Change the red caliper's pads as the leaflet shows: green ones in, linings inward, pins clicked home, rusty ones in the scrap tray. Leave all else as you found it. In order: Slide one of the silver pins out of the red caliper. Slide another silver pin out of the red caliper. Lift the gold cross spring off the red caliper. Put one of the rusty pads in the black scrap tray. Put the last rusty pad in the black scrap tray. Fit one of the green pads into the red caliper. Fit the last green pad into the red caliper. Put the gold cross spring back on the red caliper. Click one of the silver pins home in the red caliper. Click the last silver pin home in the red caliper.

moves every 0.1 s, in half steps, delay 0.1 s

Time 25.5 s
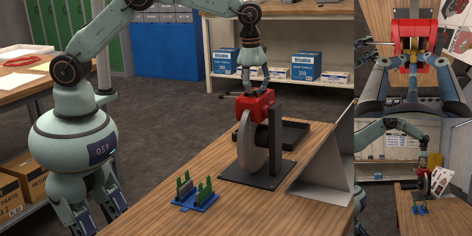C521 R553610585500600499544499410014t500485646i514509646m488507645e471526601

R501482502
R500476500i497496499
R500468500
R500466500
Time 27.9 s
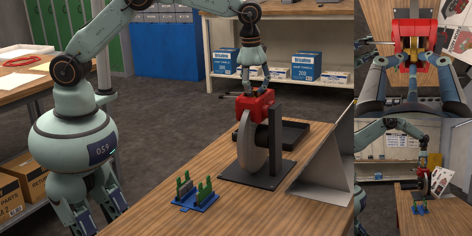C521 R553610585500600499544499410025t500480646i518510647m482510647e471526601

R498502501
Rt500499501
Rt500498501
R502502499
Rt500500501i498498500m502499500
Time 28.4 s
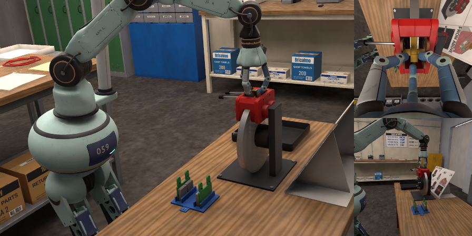C521 R553611585500600499544499410025t500481646i518511647m482510647e471526601

R502500499t500504501i495497500m504498500
hold
Rt500505500i496497500m504498500
Rt500502499i497498498m502499499
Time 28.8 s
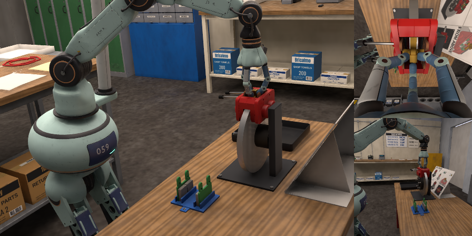C521 R554611585500600499544499410018t500484647i515509647m486508647e471526601

Rt500504498i495497497m504498498
hold
R502496499t500506497i494495497m504497498
R503490501t500505498m503498499
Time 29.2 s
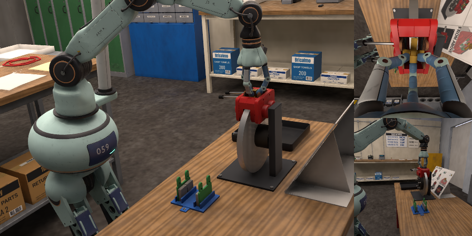C521 R554610585500600499544499410013t500485647i513509646m489506645e471526601

R503484503
R501480502i495494498
R500474500
R500468500
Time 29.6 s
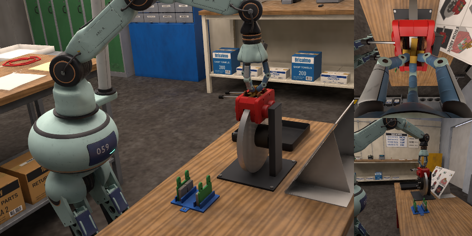C521 R554606585500600499544499410011t500485647i513509647m491505644e471526601

R500470500
R500476500
R500486500
hold
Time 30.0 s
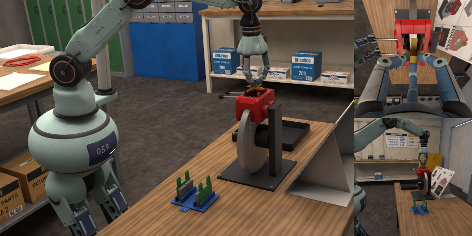C521 R554601585500600499544499410011t500485647i513509647m491505644e470525601

Rt500505498i496493497
hold
hold
R490498497
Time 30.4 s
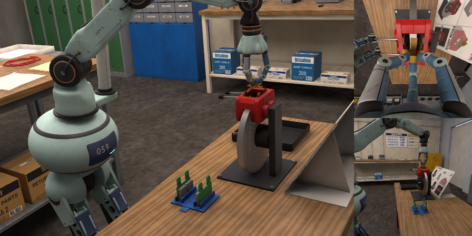C521 R554601585500600499544499410011t500485647i513509647m491505644e470525601

R476498492
R453496483
R436494476
R422494471t500506498i495493497m501500500
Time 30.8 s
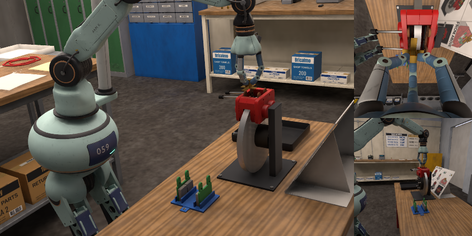C521 R547600583500600499544499410011t500485647i513509647m491505644e465520601

R412494468i495492496m501499499
R407496465t500507497i494492496m502499499
R405500466
R409518471
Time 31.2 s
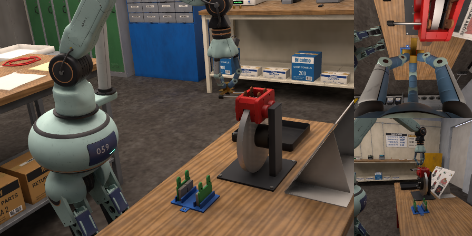C521 R525600575501600499544499410010t500485647i513509647m493504643e447506599

R416540479
R435562491499500503500
R455582503
R470594511
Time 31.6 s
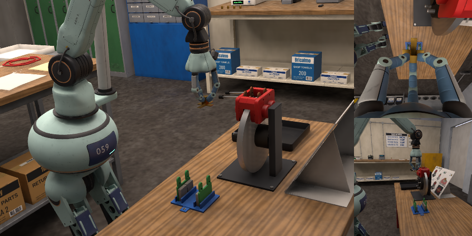C521 R510613572500600499544499410010t500485647i513509647m493504643e442503599

R482596515
R487596517
R490598519
R488598519
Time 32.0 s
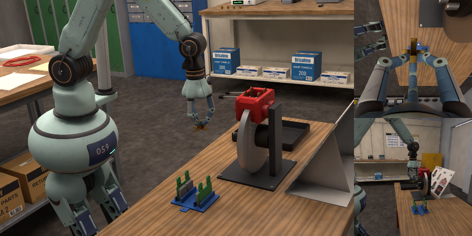C521 R507635576500600499544499410010t500485647i513509647m493504643e451509596

R488598519i495491496
R488596519
R488596519
R489594517
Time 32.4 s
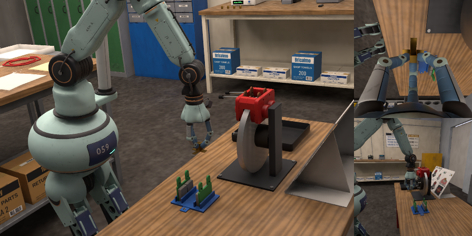C521 R504654580499600499544499410010t500485647i513508647m493504643e459516594

R489590517
R490578514
R494562508
R497544503
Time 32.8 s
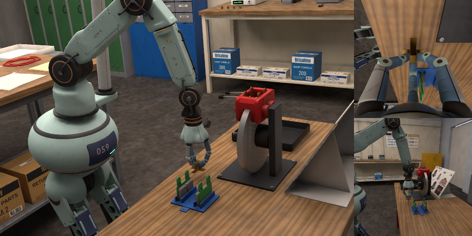C521 R502673583499600499544499410010t500485647i514508647m493504643e470529592

R498530501
R500516500t500505498i496494497m498501501
R500510500t500504498i497495498
Rt500502499i498498499m499500500
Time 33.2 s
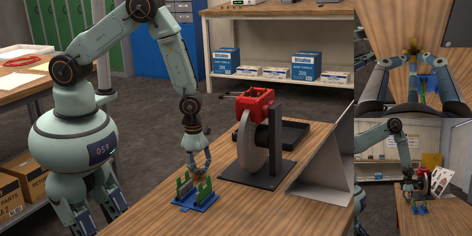C521 R502679583500600499544499410011t500485647i514509647m492505644e474534591

Rt500499500i500500499m501500500
Rt500498500i502501500m499501500
Rt500496500i504502500m497502500
Rt500494500i505502500m493504501
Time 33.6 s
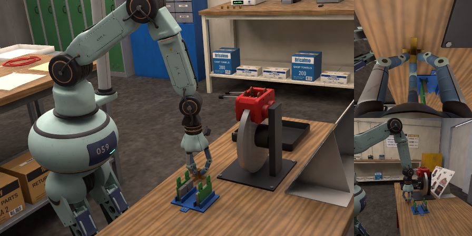C521 R502679583500600499544499410014t500483647i515510647m492505644e474535591

Rm492504502
Rt500498499i502500499m493504502
hold
hold
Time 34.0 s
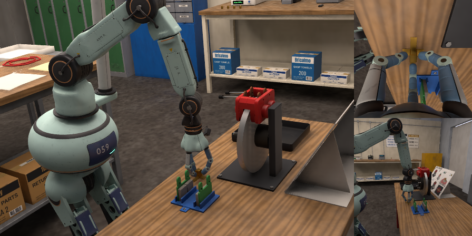C521 R502679583500600499544499410026t500478647i519511647m484509646e474535591

Rm498501501
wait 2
R500484500
R502468499
R503452497500498500500
